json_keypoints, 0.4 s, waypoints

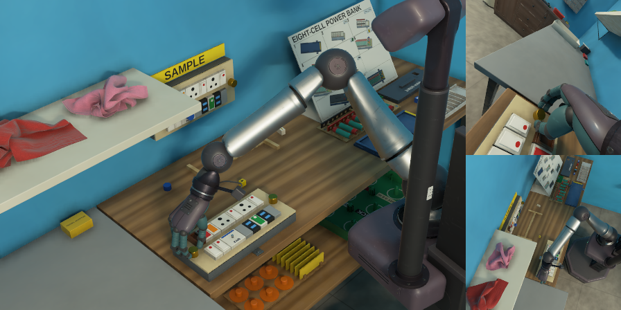R 305 512 57, 0 0 -100, -23 97 0, 26, tips 15 26 125, 23 67 125, 6 67 125, -10 40 66, -21 39 60. Base. Camera -785 955 1148, 73 -38 -57, -50 -87 -5
{"arm": {"points": [305.3, 511.8, 177.2, 310.6, 489.2, 57.2, 299.9, 533.8, 57.1], "thumb": [15.1, 26.0, 124.6], "index": [23.5, 66.9, 125.0], "middle": [6.4, 66.9, 124.8], "ring": [-9.9, 40.3, 66.0], "little": [-21.2, 39.0, 59.5]}, "base": [0.0, 0.0, 0.000]}

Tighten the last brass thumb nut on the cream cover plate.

{"arm": {"points": [305.1, 511.0, 174.2, 310.4, 488.5, 54.3, 299.8, 533.1, 54.2], "thumb": [15.2, 25.9, 124.6], "index": [23.4, 67.6, 125.0], "middle": [6.4, 67.0, 124.8], "ring": [-10.0, 40.5, 65.9], "little": [-21.0, 39.0, 59.6]}, "base": [0.1, -0.1, 0.000]}
